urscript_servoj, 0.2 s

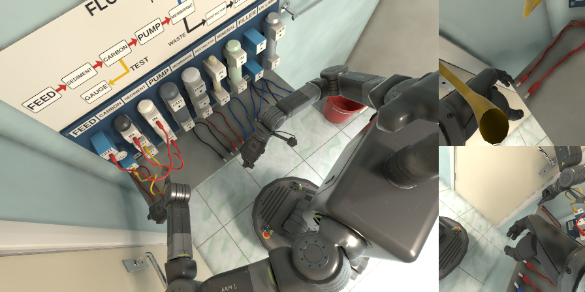R joints 42 29 -68 117 -123 66 169, 302 26 62, 0 0 -100, 9 100 0, 20, tips 15 29 124, 24 64 126, 6 65 125, -10 40 66, -22 39 60. L joints 57 55 -81 96 -147 84 -70, 475 390 24, 0 0 -100, -48 -88 0, 68, tips 15 -5 124, 24 -89 126, 6 -88 125, -10 -40 66, -21 -39 60. Torso joints 377. Base. Camera 151 279 972, 31 -23 -92, -79 -61 -11
servoj([0.7277, 0.5021, -1.1803, 2.0352, -2.1441, 1.1559, 2.9469]) # right
rq_move(201) # right
set_thumb([0.015, 0.029, 0.124]) # right
set_index([0.024, 0.064, 0.126]) # right
set_middle([0.006, 0.065, 0.125]) # right
set_ring([-0.010, 0.040, 0.066]) # right
set_little([-0.022, 0.039, 0.060]) # right
servoj([1.0029, 0.9680, -1.4222, 1.6675, -2.5599, 1.4724, -1.2161]) # left
rq_move(74) # left
set_thumb([0.015, -0.005, 0.124]) # left
set_index([0.024, -0.089, 0.126]) # left
set_middle([0.006, -0.088, 0.125]) # left
set_ring([-0.010, -0.040, 0.066]) # left
set_little([-0.021, -0.039, 0.060]) # left
set_torso([0.377])
set_base([0.000, 0.000, 0.0000])

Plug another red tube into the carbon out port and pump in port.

set_index([0.024, 0.064, 0.125]) # right
set_middle([0.006, 0.064, 0.125]) # right
set_ring([-0.010, 0.040, 0.067]) # right
set_little([-0.021, 0.039, 0.060]) # right
servoj([1.0173, 0.9321, -1.4186, 1.6059, -2.5534, 1.4598, -1.2425]) # left
set_ring([-0.010, -0.040, 0.067]) # left
set_base([0.000, 0.000, -0.0005])
